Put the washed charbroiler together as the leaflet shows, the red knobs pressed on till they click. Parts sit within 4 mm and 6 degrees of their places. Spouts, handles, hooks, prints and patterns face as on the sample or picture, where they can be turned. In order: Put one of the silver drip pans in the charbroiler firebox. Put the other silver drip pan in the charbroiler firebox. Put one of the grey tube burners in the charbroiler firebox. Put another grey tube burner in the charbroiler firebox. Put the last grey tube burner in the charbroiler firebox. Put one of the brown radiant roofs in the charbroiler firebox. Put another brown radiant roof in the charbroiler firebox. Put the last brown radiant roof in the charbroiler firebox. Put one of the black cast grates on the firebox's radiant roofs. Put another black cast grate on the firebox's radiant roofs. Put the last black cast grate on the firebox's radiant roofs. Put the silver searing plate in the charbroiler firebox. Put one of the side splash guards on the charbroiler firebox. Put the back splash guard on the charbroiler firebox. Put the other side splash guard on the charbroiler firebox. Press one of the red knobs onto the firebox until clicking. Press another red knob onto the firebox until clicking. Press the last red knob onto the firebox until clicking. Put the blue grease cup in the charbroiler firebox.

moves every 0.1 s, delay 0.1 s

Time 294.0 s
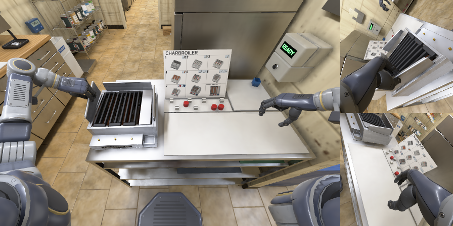C552 R601607322500600500435500576058t515511625i524583625m506584625r490540566l479539559e616605246 L403618361508595530401510495000t515460624i524449626m507448625r490458556l478458551e391595278 E500552

L502503497498500500500
L502503498
L501504499498500500500
L500504499
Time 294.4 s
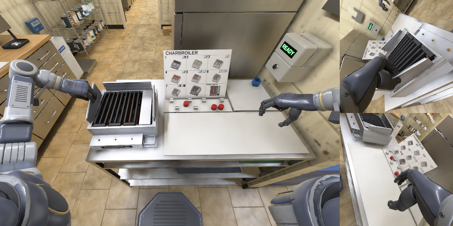C552 R601607322500600500435500576058t515511625i524583625m506584625r490540566l479539559e616605246 L404620360508596528401509495000t515460624i524449626m507448625r490458556l478458551e391596278 E500552

L501504500498500500500
L501504500497500500500t511452466
L500503500497500500500
L500503501497500500500
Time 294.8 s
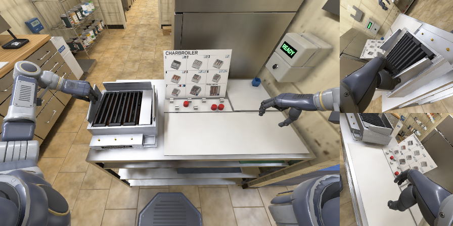C552 R601607322500600500435500576058t515511625i524583625m506584625r490540566l479539559e616605246 L404623360508597524401509494000t515460624i524449625m507448625r490458556l478458551e392595280 E500552

L500503501497500500500
L501503501498500500500
L501503500498500500500
L500501500
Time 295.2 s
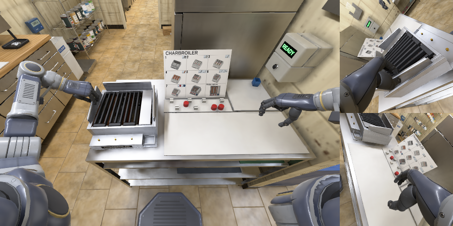C552 R601607322500600500435500576058t515511625i524583625m506584625r490540566l479539559e616605246 L404625361508598520401509494000t515460624i524449626m507448625r490458556l478458551e393594282 E500552

hold
hold
hold
L501499498t505472487i496515493m498513492
Lt501500500i500501500m500501500
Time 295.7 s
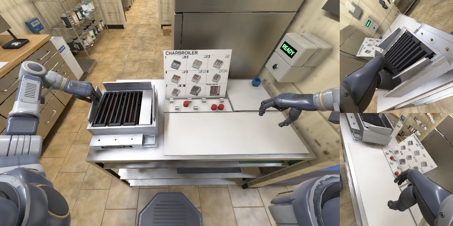C552 R601607322500600500435500576058t515511625i524583625m506584625r490540566l479539559e616605246 L404626362508598519401509494000t515460624i524449626m507448625r490458556l478458551e393593283 E500552

Lt500501500i500499500m499499500
Lt500502499i500497500m498497500
Lt500502499i500496500m499496500
Lt500506499i500492499m500492499r500501502l500501501
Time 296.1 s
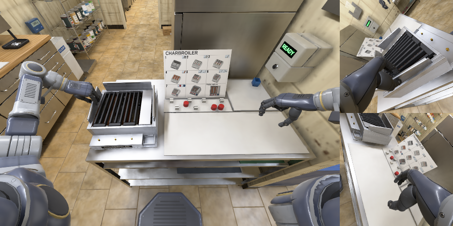C552 R601607322500600500435500576058t515511625i524583625m506584625r490540566l479539559e616605246 L404626362508598519401509494002t515463625i524447626m507446626r490458556l478458551e393593283 E500552

Lt500511500i500488500m500488500r500503503l501503503
Lt500508500r500501506l501502505
Lr500501504l500501503
Lr500500503l500500502
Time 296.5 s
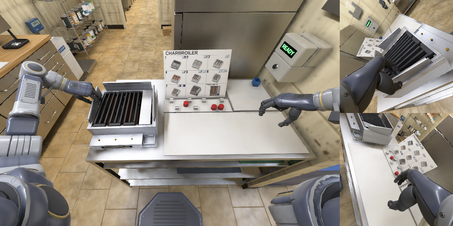C552 R601607323500600500435500576058t515511625i524583625m506584625r490540566l479539559e616605246 L404626362508598519401509494022t515472624i524435626m507435625r490460560l479461554e393593283 E500552

Lr500500502l500500502
Lt500500501r500500502
Lr500500502l501500502
L500499499r500500502
Lr500500502l500500502
Ll500500502
hold
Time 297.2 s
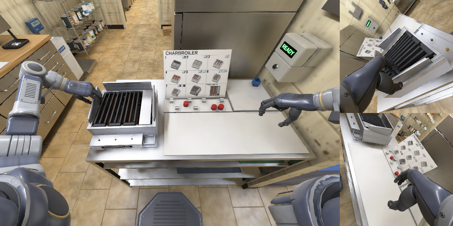C552 R601607323500600500435500576058t515511625i524583625m506584625r490540566l479539559e616605246 L404626362508598519401509494025t515473625i524434626m507433625r490460566l478461559e393593283 E500552

hold
R499499502t500505500i500495500m500495500 L499495499499499500500
R497500507501500499500 L499488498499496500500
R493502520502500498500i500495500m500495500 L498475495498489501500
R489505533502500498500t500505500 L496464491496483501500e488494487
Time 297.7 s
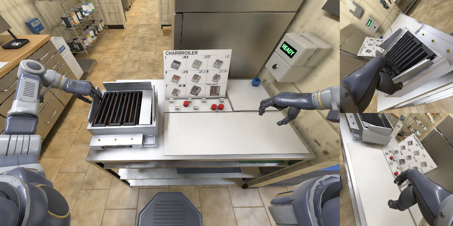C552 R601607324501600500435500576051t515514625i524579625m506580625r490540566l479539559e616604247 L404624362507598518401509491025t515473625i524434626m507433625r490460566l479461560e393593283 E500552

R485515545503500497500t501519497i499491499m500491498r500501498l500501498 L495462480494477501500
R482528554504500495500t500505499i500497499m500497499r500501500l500501500 L495467468492473501500
R480540558505500495500t500495500i500502500m500502500l500500501e487506531 L496480453492472500500
R480548559505500495500e484507530 L497491443492472499500
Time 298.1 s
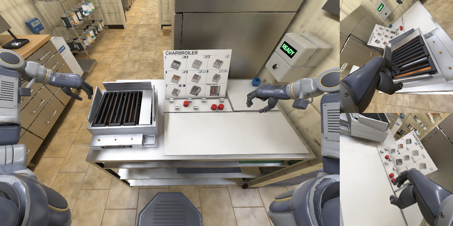C552 R595614344505600504435500576031t516527623i523572625m506573624r490540565l479539558e614604259 L402609353500599511409505459025t515473625i524434626m507433625r490460566l479461560e387593273 E500552

R480552559505500495500e481507532 L499497440493475498500
R481552557505501495500e479506533 L500499444494480498500e500517454
R484547549504501496500e479504530 L501500461496487499500e498507465
R487537540504500497500e481501526 L501500479498494499500e498500480
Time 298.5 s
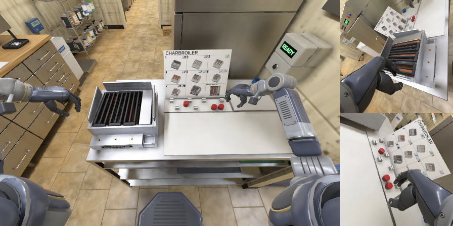C552 R586636370512599510436501577045t515517624i523577625m506577625r490541566l479539560e606606274 L401606328499600502431501428025t515473625i524434626m507433625r490460566l479461560e385603252 E500552

R492523525503500497500 L501500492499498499500e498498492
R496511512 Le499498499
R499504504 L500499498
hold
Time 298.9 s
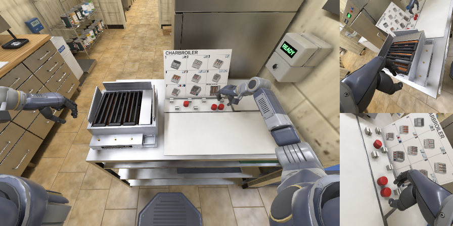C552 R582647382516598512436501577046t515517624i523577625m506577625r490541566l479539560e601606281 L401607323500600500435500424025t515473625i524434626m507433625r490460566l479461560e385603245 E500552

R501499498501500500500
hold
hold
R500500499
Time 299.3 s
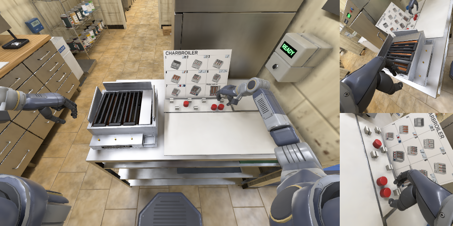C552 R582647383516598513436500577046t515517624i523577625m506577625r490541566l479539560e600606282 L401607323500600500435500424025t515473625i524434626m507433625r490460566l479461560e385603246 E500552

hold
R500500499
R499500499
hold
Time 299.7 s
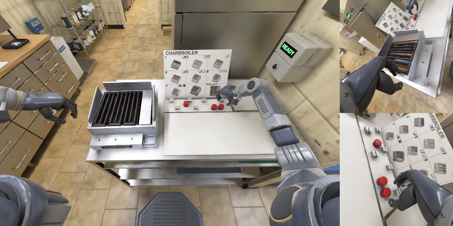C552 R582647383516598513436500577046t515517624i523577625m506577625r490541566l479539560e600606281 L401607323500600500435500424025t515473625i524434626m507433625r490460566l479461560e385603246 E500552

hold
hold
R501503499
R501507498
R500510498
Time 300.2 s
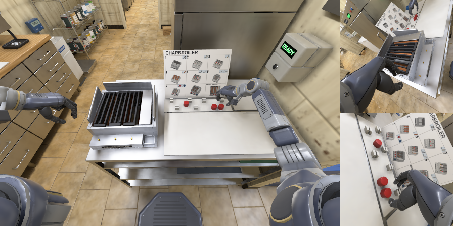C552 R582649383516598513436500577046t515517624i523577625m506577625r490541566l479539560e600607281 L401607323500600500435500424025t515473625i524434626m507433625r490460566l479461560e385603246 E500552

R500513498
R500516498
R500517499
R500514499
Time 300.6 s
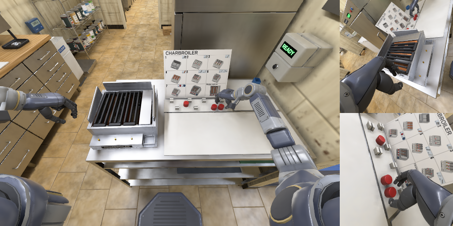C552 R582655382516598513436500577046t515517624i523577625m506577625r490541566l479539560e599609281 L401607323500600500435500424025t515473625i524434626m507433625r490460566l479461560e385603246 E500552

R500510499
hold
R500501499
hold
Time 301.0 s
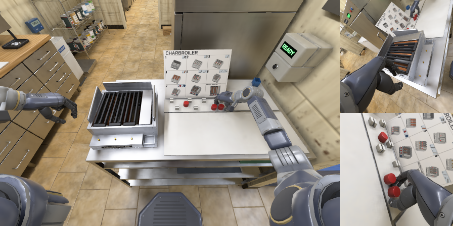C552 R582659382516598513436500577046t515517624i523577625m506577625r490541566l479539560e597610280 L401607323500600500435500424025t515473625i524434626m507433625r490460566l479461560e385603246 E500552

hold
Rt500505500i500496500m500497500
Ri500495500m500496500
Rt500505500m500496500
Rt500504500i500495500m500496500
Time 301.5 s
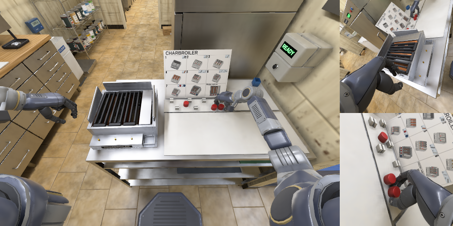C552 R582659382516598513436500577038t515521624i523573625m506574625r490541566l479539560e597610280 L401607323500600500435500424025t515473625i524434626m507433625r490460566l479461560e385603246 E500552

Rt500503500i500496500m500496500
Rt500503500i500495500m500496500
Rt500504500i500495500m500496500
Rt500499500i500501500m500496500
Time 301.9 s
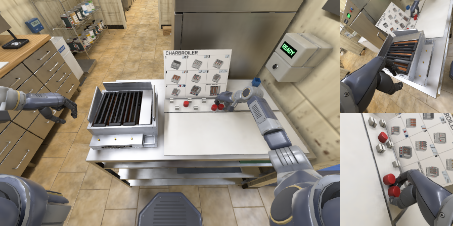C552 R582659382516598513436500577031t515523624i523569626m506570625r490541566l479539560e597610280 L401607323500600500435500424025t515473625i524434626m507433625r490460566l479461560e385603246 E500552

Rt500504499i500499499m501500500
Rt501511498i500496499m500498499r500500498l500500498
Rt501515496i499493498m500496498r500500497
Rt501513497m500494498l501500497
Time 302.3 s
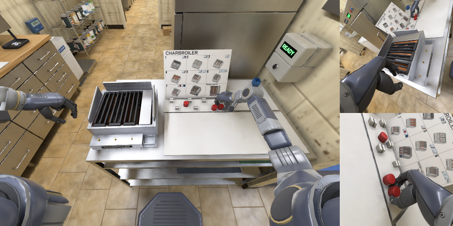C552 R582659382516598513436500577029t516525624i524568625m506570625r490541565l479539559e597610280 L401607323500600500435500424025t515473625i524434626m507433625r490460566l479461560e385603246 E500552

Rt501513497i499492498m500493498r500500497
Rr500500497l501501497
hold
Rt501514497r499500497l500500498
Rl500500498
